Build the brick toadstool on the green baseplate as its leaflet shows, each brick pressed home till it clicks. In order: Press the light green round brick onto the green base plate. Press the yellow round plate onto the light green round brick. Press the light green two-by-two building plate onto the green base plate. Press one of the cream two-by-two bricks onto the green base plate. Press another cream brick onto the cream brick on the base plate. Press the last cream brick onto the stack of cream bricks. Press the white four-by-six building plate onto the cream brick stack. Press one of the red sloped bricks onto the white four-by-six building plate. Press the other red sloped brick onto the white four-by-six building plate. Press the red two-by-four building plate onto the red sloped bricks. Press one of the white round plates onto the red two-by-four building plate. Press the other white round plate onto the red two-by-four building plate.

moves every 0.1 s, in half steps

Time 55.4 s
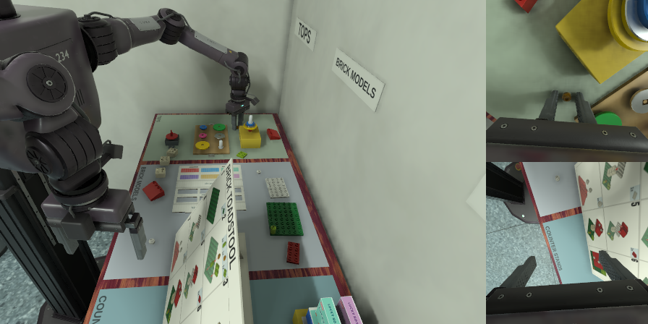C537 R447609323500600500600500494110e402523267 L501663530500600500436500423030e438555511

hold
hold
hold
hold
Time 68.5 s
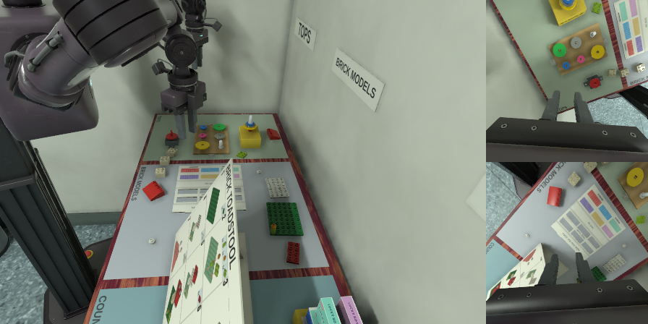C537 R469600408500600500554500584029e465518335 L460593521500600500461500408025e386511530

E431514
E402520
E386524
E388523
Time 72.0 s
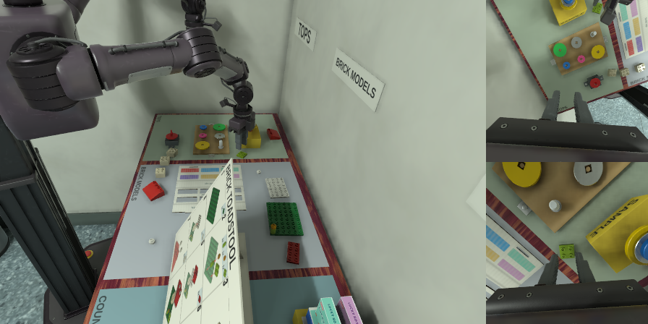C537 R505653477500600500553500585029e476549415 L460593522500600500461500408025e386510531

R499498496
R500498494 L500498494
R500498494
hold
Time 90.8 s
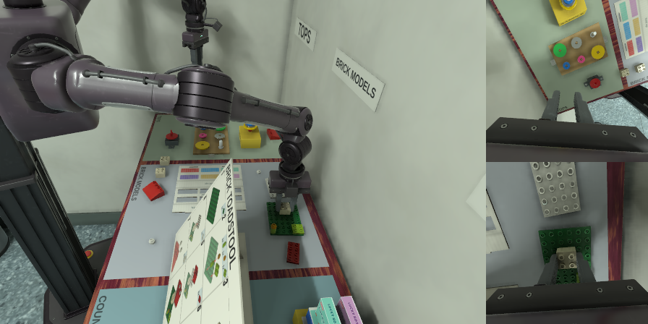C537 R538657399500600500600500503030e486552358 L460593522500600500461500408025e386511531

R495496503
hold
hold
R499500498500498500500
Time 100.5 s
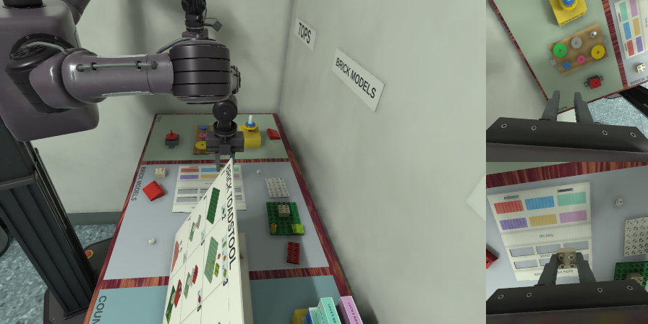C537 R492643426500600500600500506030e485541360 L460593522500600500461500408025e386511531

R606498437e492498469
R606498437500502500500
R608498437
R606500437499502498500
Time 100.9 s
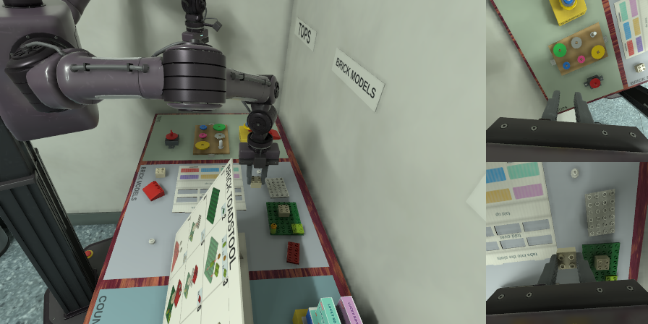C537 R516643412499600500600501505030e483542353 L460593522500600500461500408025e386511531

R603504440
R590516447
R572528458501502498500
R540534476
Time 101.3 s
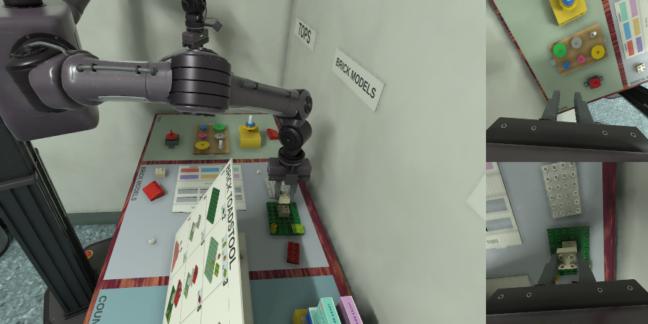C537 R538647400500600500600500503030e485545356 L460593522500600500461500408025e386511531

R513536491
R498522499
hold
hold
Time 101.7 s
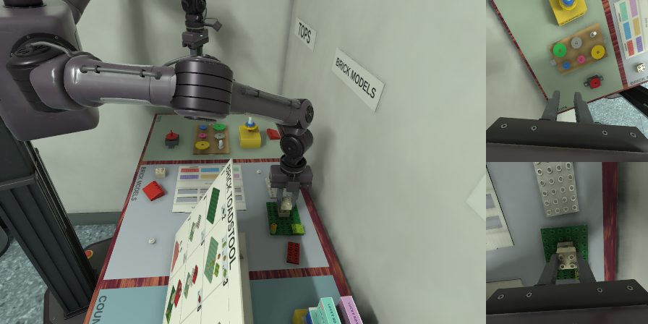C537 R539652399500600500600500504030e485548358 L460593522500600500461500408025e386511531

hold
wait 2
R495498503 L496500501
L495500503
hold
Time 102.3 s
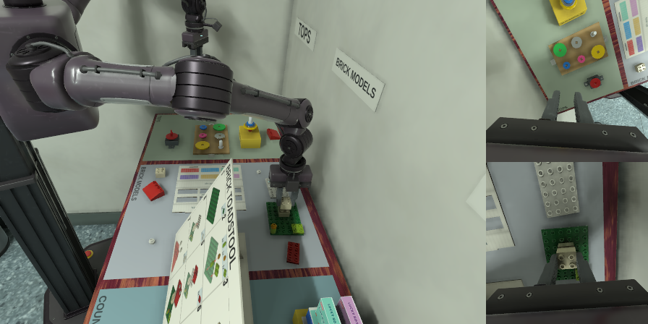C537 R539652400500600500600500504030e485548358 L460593522500600500461500408025e386511531

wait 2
R496498499
R495498496
R497502497
R498504499
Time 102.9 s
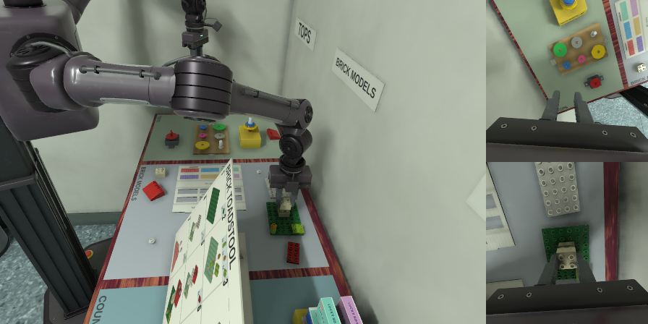C537 R538652399500600500600500503030e485548357 L460593522500600500461500408025e386511531

R498506501
R496508499
R496510499
R496512499
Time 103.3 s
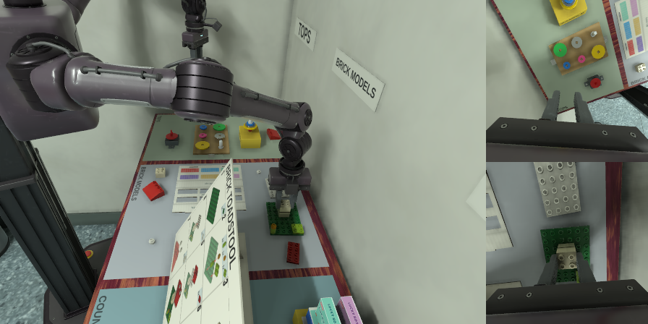C537 R538654399500600500600500503030e486549358 L460593522500600500461500408025e386511531

R496516499
R496522499
R496520499
R496518499
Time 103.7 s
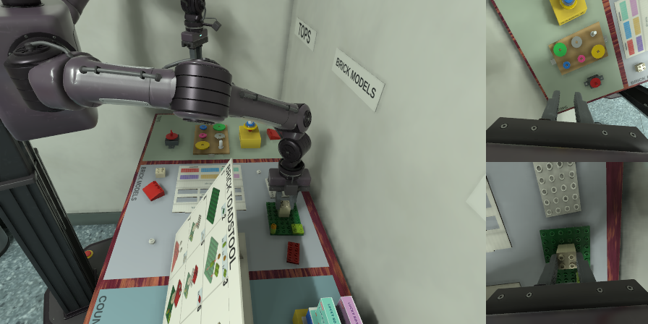C537 R538655399500600500600500503030e486550359 L460593522500600500461500408025e386511531

R496510499
R496500499
hold
R498498499
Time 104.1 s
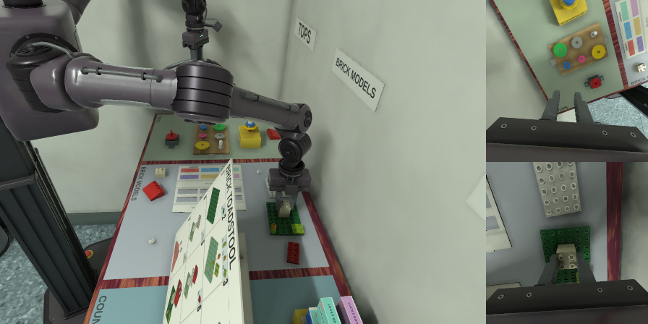C537 R538655399500600500600500503030e486550358 L460593522500600500461500408025e386511531

hold
hold
R496498501500498500510
hold
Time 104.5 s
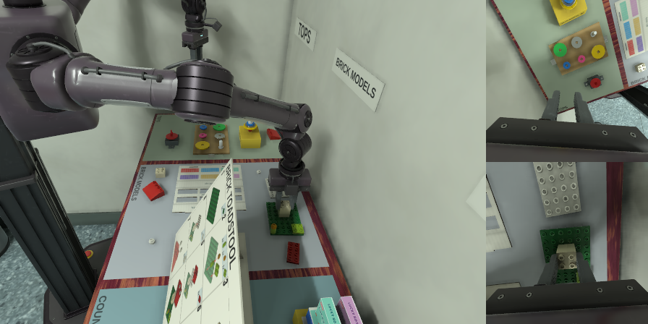C537 R538655399500600500600500504030e486550358 L460593522500600500461500408025e386511531

R496498499500500500500
R498498499
hold
hold
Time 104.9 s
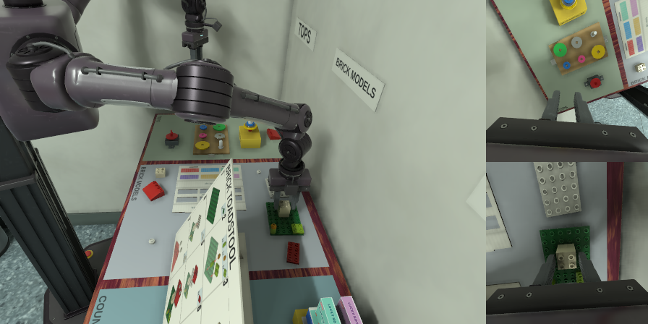C537 R538655399500600500600500504040e486550358 L460593522500600500461500408025e386511531

hold
hold
R496470501 L499498498
R489442509500500500513
R462442539500498500500 L499498498
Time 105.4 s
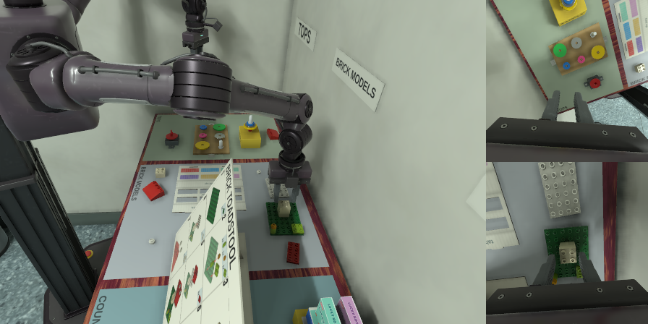C537 R538649400500600500600500504040e485547357 L461593522500600500461500408025e386511531

R430460569500496500500
R417478584500496500500
R414490590500496500500
R410498589499496502500e509494548
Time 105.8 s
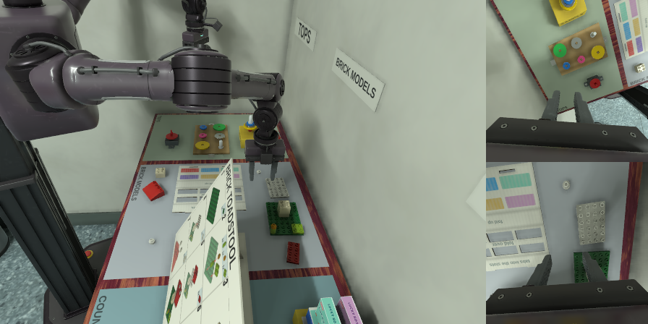C537 R521643417501600500600499507053e485545359 L461593521500600500461500408025e386511530

R407500585499496502500e508494550
R403498576500496500500
R397498568500496500500 L496498499
R390500558500496500500
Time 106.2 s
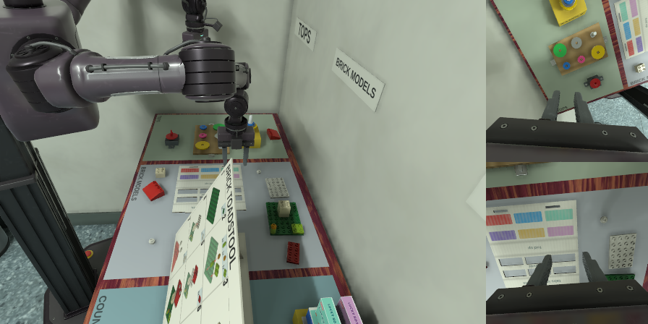C537 R497643437500600499599500510053e487544368 L460593522500600500461500408025e386511530

R383500545500496500500
R380500532502496501500e501506540
R378500519501496502500e500502535
R377500508499496502500
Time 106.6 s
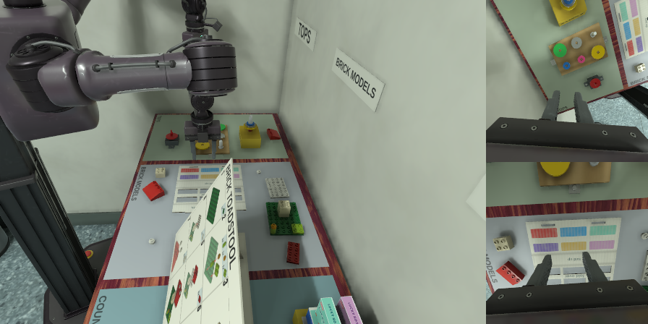C537 R470643443500600500599500513053e487545376 L460593522500600500461500408025e386511530

R377500502500496500500
R376502498500496500500e497502553
R378508496500496500500e490490570
R395518497500496500500e488502569
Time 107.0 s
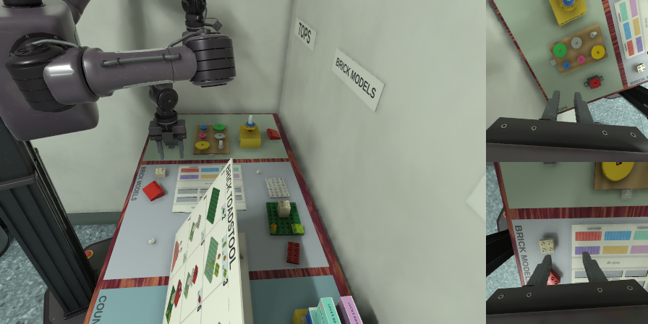C537 R444645443501600500599499517053e486545389 L460593522500600500461500408025e386511531

R418530497499496502500e487524559
R451536496e491526537
R483536495e496528515
R497522497e499518504
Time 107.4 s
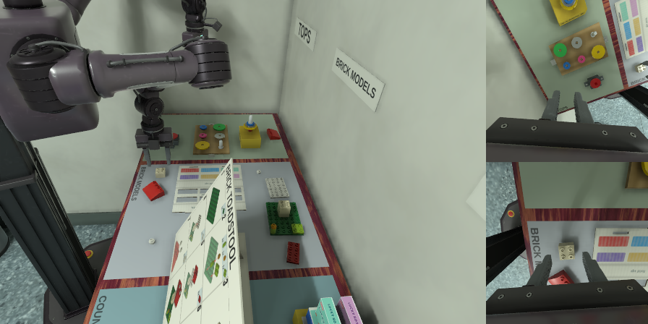C537 R435653442500600499598500518053e484551399 L460593522500600500461500408025e386511530

hold
hold
hold
R501500498
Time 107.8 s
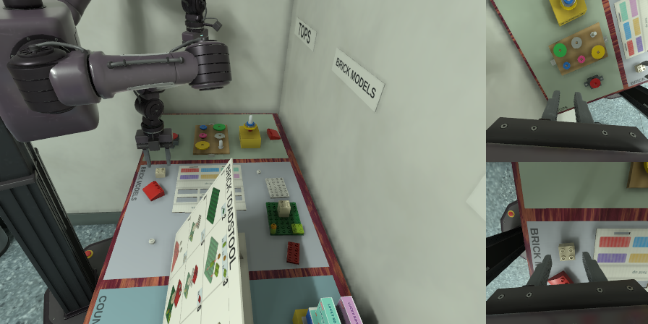C537 R435653443500600499598500518053e484551399 L460593522500600500461500408025e386511530

hold
L499498496
hold
L499498496
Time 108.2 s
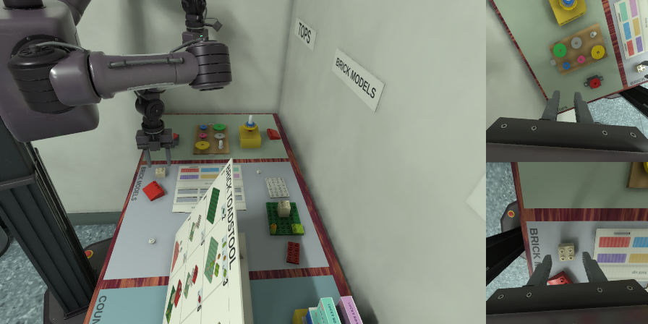C537 R435653443500600499598500518053e484551399 L460593522500600500461500408025e386511530

hold
hold
R497514495500500500493
R498528493
R497532495
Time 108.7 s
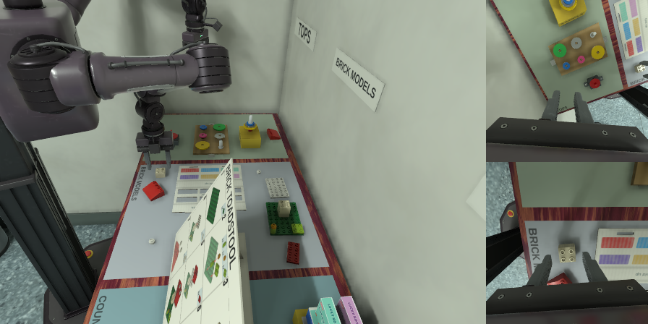C537 R435655442500600499598500518053e484554399 L461593521500600500461500408025e387511530

R499528498
R499520498
R499512498
hold
